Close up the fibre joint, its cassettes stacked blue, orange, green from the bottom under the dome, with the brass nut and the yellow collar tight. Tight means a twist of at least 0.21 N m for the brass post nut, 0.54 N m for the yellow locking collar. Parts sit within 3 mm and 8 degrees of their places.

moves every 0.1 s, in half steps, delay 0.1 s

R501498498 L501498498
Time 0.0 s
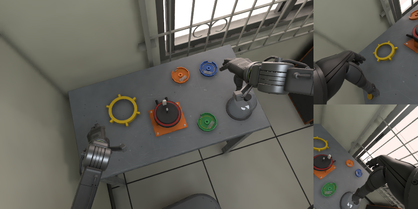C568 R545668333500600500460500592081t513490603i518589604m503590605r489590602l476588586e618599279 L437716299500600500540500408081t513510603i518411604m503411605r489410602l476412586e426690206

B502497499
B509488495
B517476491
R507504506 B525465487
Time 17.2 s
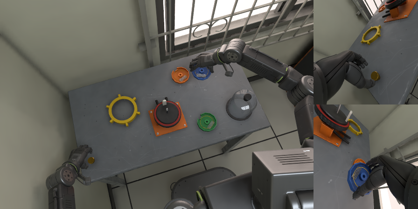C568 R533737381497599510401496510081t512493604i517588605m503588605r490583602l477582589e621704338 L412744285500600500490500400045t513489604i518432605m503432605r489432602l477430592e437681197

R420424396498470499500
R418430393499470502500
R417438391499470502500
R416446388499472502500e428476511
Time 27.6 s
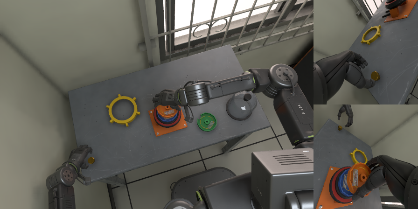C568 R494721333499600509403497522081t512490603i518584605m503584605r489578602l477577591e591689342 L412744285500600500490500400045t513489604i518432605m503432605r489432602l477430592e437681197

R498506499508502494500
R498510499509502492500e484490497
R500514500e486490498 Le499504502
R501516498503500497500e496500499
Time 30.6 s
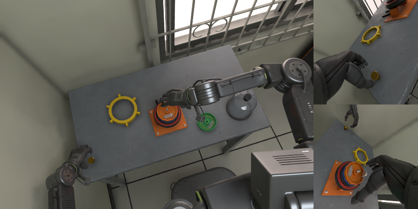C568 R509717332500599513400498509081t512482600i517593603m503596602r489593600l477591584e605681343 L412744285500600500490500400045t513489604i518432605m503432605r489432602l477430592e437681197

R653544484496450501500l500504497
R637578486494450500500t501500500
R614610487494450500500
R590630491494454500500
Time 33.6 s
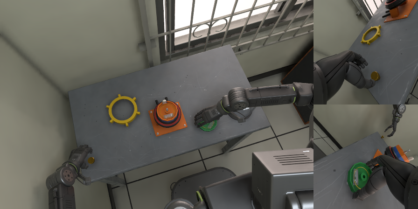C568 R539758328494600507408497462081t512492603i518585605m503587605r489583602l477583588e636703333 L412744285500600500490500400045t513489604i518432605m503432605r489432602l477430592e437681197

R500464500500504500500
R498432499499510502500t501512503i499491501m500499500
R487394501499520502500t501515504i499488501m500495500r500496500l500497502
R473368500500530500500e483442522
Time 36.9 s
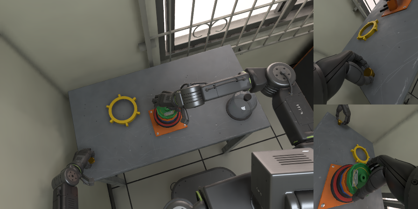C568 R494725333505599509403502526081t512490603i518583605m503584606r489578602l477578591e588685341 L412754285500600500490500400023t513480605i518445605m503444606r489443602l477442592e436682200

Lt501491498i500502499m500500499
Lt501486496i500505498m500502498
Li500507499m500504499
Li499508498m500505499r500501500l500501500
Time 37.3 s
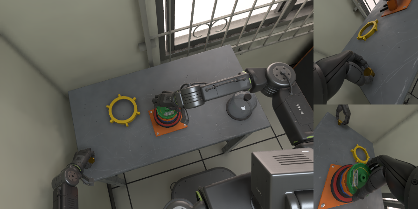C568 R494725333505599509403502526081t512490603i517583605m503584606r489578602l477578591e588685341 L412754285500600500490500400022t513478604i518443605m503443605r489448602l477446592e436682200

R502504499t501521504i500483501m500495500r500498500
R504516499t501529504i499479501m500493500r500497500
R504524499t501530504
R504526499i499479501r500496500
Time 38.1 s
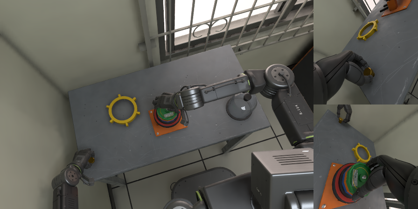C568 R494729333505599509403502526080t513491604i518582605m504584606r489577602l477578591e588688341 L412754285500600500490500400021t513477604i517444605m503443605r489449602l477447592e436682200

R504502499
hold
Rt500520504i499484501m500495500 L504494499t500486496i500509498m501505498
R504500499t500507502i500495501m500498500r500499500l500501500 L508474502t501485496i500510498m501506498
R504494499t500499500i500501500m500501500r500501500 L517448507500498500500t501484495i500511497m501507498r500501500l500501500
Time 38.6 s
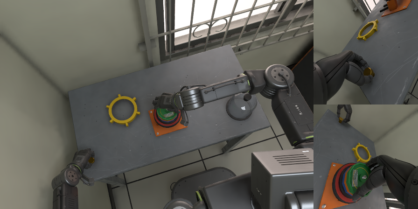C568 R494730333505599509403502526080t512490603i518582605m504584606r489577602l477578591e588688341 L412754285500600500490500400021t513477604i517444605m503443605r489449602l477447592e436682200

R504470499i500501500r500502500 L543422523500496500500
R509444498t500499499i500502500m500502500r500502500l500502499 L574406540500494500500t501483495
R529426502500498500500t500498499i500502500m500502500r500503500l500503499 L600404556500492500500e497494503
R558424506498496501500t500502501i500498501m500499500r501497500l500499501e553448511 L617410565500490500500e492498521
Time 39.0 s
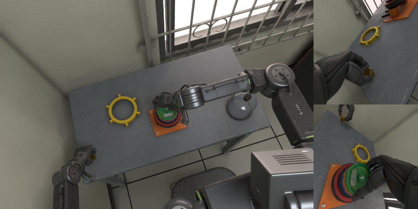C568 R494725333505599509403502526081t512489603i518585605m504586606r489579602l477579590e589685341 L419742289500600500492500400021t513477604i518444605m503444606r489450602l477448592e437680198

R599436512496494501500t500508502m500492500r501490500l500492502e596454513 L628418570500490500500e481502538
R634450518495492503500t500511502i500498500m500490499r500489500l500490502e633470509 L631424573500490500500e475504557
R658466523495492503500t500511501m500489499r500495500e659490498 L634432576500490500500
R668482524493490502500t500512500m500489500r500497500l500497500e673504483 L636438577502488499500
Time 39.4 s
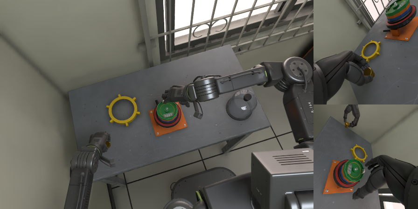C568 R510715335503600508403501523071t512497605i518583605m504578605r490570602l477571592e608679343 L439729301500600499498499400021t512477604i518445605m503444606r490450602l477448592e433680205

R671492522493490502500t500511500m500495500 L638444577502488499500
R671500522491490502500t500509500m500495500 L640450578502488499500
R672506523494490500500t500504500m500497500 L640458578500488500500
R672512523494490500500t500499500i500498501m500499500r500502500l500502500 L642464578501490498500
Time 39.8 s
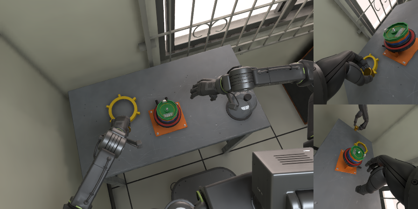C568 R537713339501600505402500518055t512509605i518583605m504570605r490569602l477570592e637682336 L461721314500600500504500400021t512477604i518445605m503444606r489450602l477448592e427680226

R672518523494490500500t500505500i500494501m500498500r500501500l500501500 L643472581502490499500
R669522522494490500500t500501500i500497500r500499500l500499500 L644482579502492499500e527466687
R651524519494492500500t500502500i500493500 L629494571502492501500e539448667
R627522516496494501500i500490500l500499500 L606502558502494501500t503483495e548442637
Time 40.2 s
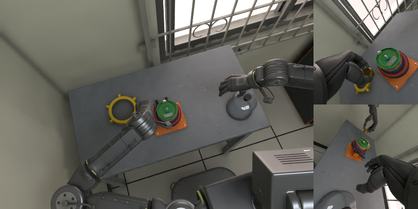C568 R564716343500600502401500512050t512511605i518579606m504568605r490569602l477570592e660684320 L484717327501600500510500400021t512477604i518445605m503444606r489450602l477448592e430676256

R583516509i500493500 L567504534e536460585
R543508502t501507499i499500500m500498500 L533504516e523478544
Rt500500499i500500499m499500500
Rt500499500
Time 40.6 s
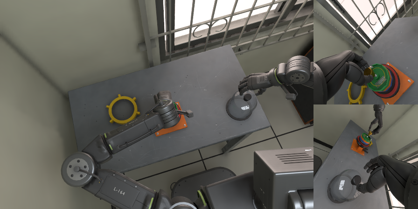C568 R577719345499600500401499510044t513514604i518573606m504567605r490568602l477570592e667683312 L495718333500600500512500401021t514477604i518445605m503444606r489450602l477448592e434671267

R501500498i500494500m500501500
L501498498
L501498498500500500500
Ri500499500
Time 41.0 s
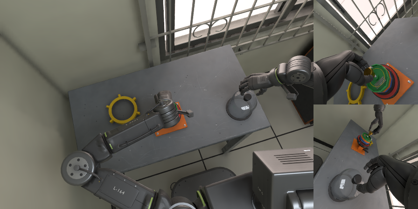C568 R577719345500600500401500510045t512511604i518569605m503567605r490568602l477570592e667683312 L495718333500600500512500401021t514477604i518445605m503444606r489450602l477448592e434671267

hold
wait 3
R499498498 L497498497
R497498497
hold
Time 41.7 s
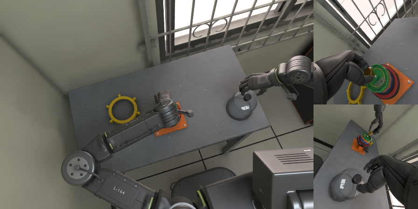C568 R577719345500600500401500510044t512511605i518568605m503567605r490568602l477570592e667683312 L495718333500600500512500401021t514477604i518445605m503444606r489450602l477448592e434671267

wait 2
R501500498
hold
L501500498
L499502498
L498506499t501483495m500507497e502490501
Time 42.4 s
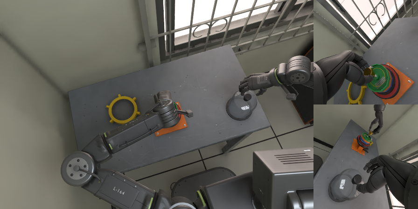C568 R577719345500600500401500510044t512511605i518568605m503567605r490568602l477570592e666683312 L495718333500600500512500401021t514477604i518445605m503444606r490450602l477448592e434671267

L496506501e502484499
L498506501
hold
hold
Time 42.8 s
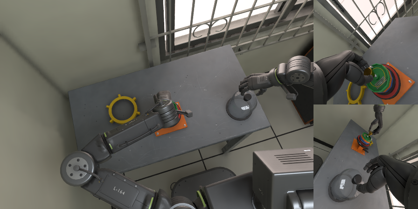C568 R577719345500600500401500510044t512511605i518568605m503567605r490568602l477570592e666684312 L494719333500600500512500401020t513477604i518445605m503444605r489450602l477448592e434670266

hold
L501504498
L501510496
L501516496
L501518498500508500500
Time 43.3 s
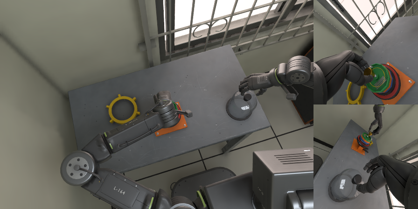C568 R577719345500600500401500510044t512511605i518568605m503567605r490568602l477570592e666684312 L494720333500600500512500401020t513477604i518445605m503444605r489450602l477448592e434670267

L501514498498546499500
L501512496498592501500
L501506496500628500500
L501502498502644499500
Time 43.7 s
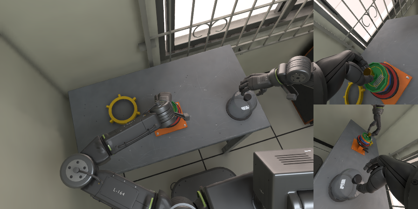C568 R577719345500600500401500510044t512511605i518568605m503567605r490568602l477570592e666684312 L495722333499600498483498401020t514478604i518445605m503445604r489450602l477448592e432672262

L500500500503650497500t500483495m501505499
L500500500503650497500e509518527
Re497496503 L500500500504640495500
L502498501502628494500
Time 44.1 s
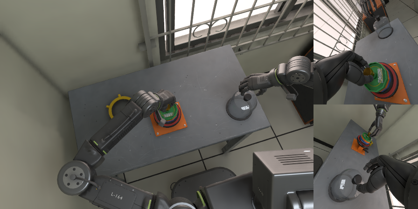C568 R577719345500600500401500510044t512511605i518568605m503567605r490568602l477570592e666684312 L495722333498600498422497437020t514478604i518445605m503445605r489450602l477448592e432674261

L502498501502612494500
L502500501501600496500e533512568
L502500499501586498500t498482494e534492562
L502500499500572500500e534478556
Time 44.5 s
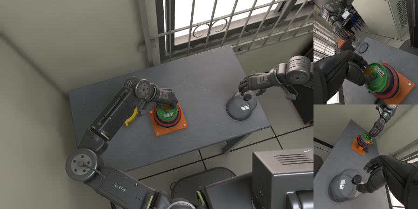C568 R577719345500600500401500510044t512511605i518568605m503567605r490568602l477570592e666683312 L494722333500600500400500504020t515478605i518445605m503445605r489450602l477448592e437677273

L502498501500548500500
hold
L504498499500512500500
L504498499500504500500
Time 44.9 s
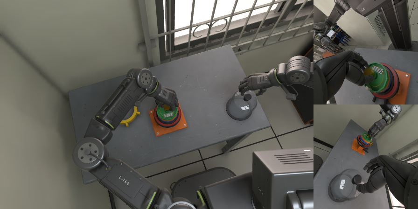C568 R577719345500600500401500510044t512511605i518568605m503567605r490568602l477570592e666683312 L494722333500600500404500530020t514478604i518445605m503445605r489450602l477448592e440674277

Lt497483495
hold
L504500501t498491498i499505499m500503499e503492503
L504500501500498500500t501500500i500500501m500500501e503488503
